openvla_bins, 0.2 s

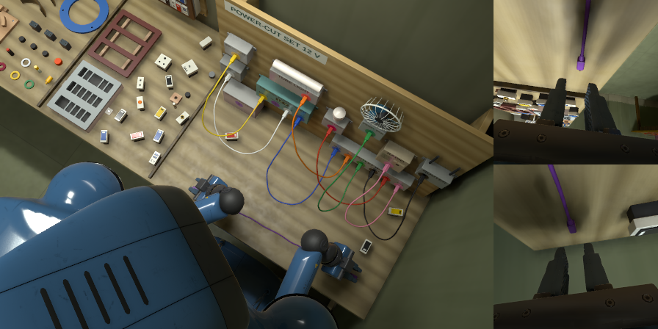R 326 333 1434, 62 52 58, 49 -84 23, 24. L -160 71 1512, -52 -14 84, -58 78 -22, 28. Base. Camera 1530, -1 -27 -96

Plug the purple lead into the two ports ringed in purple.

129 131 137 128 128 128 65 127 131 138 128 128 130 75 128 128 128
